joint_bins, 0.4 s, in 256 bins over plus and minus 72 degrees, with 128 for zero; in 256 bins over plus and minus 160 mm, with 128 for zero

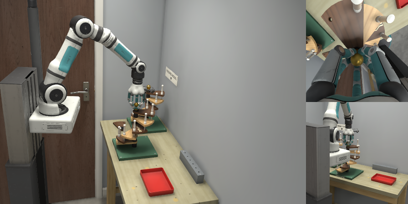R joints -27 20 110 0 50 -166, 498 228 281, 0 0 -100, -97 -24 0, 16, tips 0 -16 145, 16 -5 145, 9 13 145, -10 12 145, -15 -4 145. Torso joints 799. Base. Camera 409 -1472 1017, 10 92 -38, 99 -8 7

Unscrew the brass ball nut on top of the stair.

128 128 128 128 128 130 21 128 105 144 158 120 154 145 153 154 109 151 154 99 119 154 128 128 128 128
